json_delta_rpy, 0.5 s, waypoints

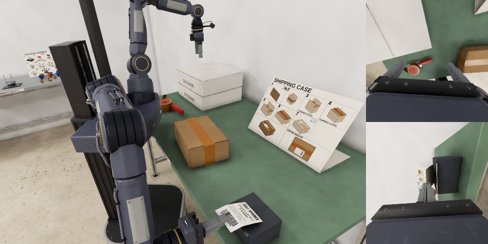R 460 -500 104, 86 51 0, 0 0 -100, 0. L 368 408 373, 0 0 -100, 21 -98 0, 110. Base. Camera 437 -879 621, -14 87 -48, 99 11 -9

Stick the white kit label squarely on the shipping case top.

{"right": {"position": {"x": -21.2, "y": -12.9, "z": 35.8}, "rotation": {"roll": 0.0, "pitch": -0.1, "yaw": 0.1}}, "base": {"forward": 0.1, "left": -0.1, "turn_left": 0.0}}
